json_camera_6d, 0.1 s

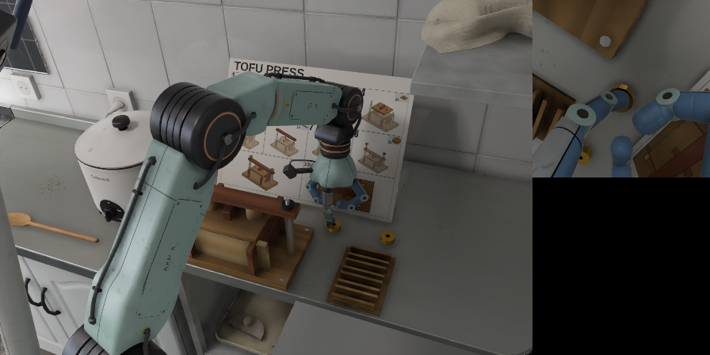R 136 85 1066, 1 89 46, 40 -42 82, 9, tips 0 0 147, 17 10 108, -16 10 109. Base. Camera 774, -9 -78 -63
{"arm": {"position": [0.136, 0.085, 1.066], "rotation": [-0.918, -0.173, 0.357, 0.397, -0.422, 0.815], "gripper": 0.009, "thumb": [0.000, 0.000, 0.147], "index": [0.017, 0.010, 0.108], "middle": [-0.016, 0.010, 0.109]}, "base": [0.000, 0.000, 0.000]}

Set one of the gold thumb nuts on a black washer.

{"arm": {"position": [0.146, 0.089, 1.061], "rotation": [-0.918, -0.170, 0.359, 0.397, -0.421, 0.816], "gripper": 0.010, "thumb": [0.000, -0.001, 0.147], "index": [0.017, 0.010, 0.108], "middle": [-0.016, 0.010, 0.108]}, "base": [0.000, 0.000, 0.000]}
